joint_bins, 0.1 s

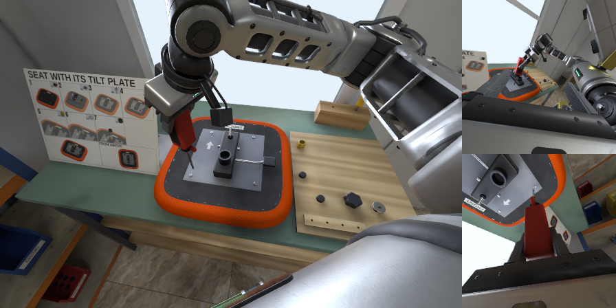R joints 86 31 -73 120 72 -89 51, 421 -29 277, 39 24 -89, -57 82 -3, 42. L joints 2 45 48 122 -41 91 -23, 277 280 416, 21 -98 -7, -96 -22 17, 110. Torso joints 464. Base. Head -21 50. Camera 112 -27 513, 60 -23 -77, -36 -93 0

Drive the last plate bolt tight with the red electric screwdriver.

129 140 132 134 140 130 111 3 127 127 128 128 128 129 127 255 129 128 128 128 128 128
